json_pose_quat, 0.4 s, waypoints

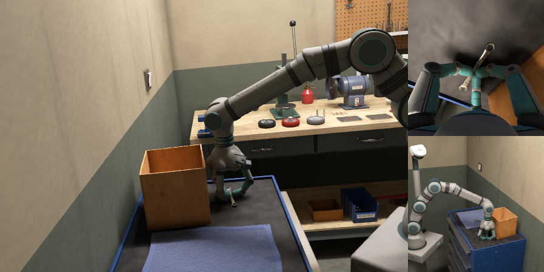R 539 237 959, -1 0 -100, 64 77 0, 6, tips 0 -18 161, 8 6 161, -9 6 161. Camera -219 1008 1504, 71 -64 -29, -69 -72 -10
{"arm": {"position": [0.539, 0.237, 0.959], "rotation": [0.003, -0.338, -0.941, -0.001], "gripper": 0.006, "thumb": [0.000, -0.018, 0.161], "index": [0.008, 0.006, 0.161], "middle": [-0.009, 0.006, 0.161]}}

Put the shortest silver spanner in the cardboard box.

{"arm": {"position": [0.539, 0.237, 0.995], "rotation": [-0.013, -0.338, -0.941, -0.022], "gripper": 0.000, "thumb": [0.000, -0.014, 0.159], "index": [0.003, 0.002, 0.157], "middle": [-0.004, 0.002, 0.157]}}
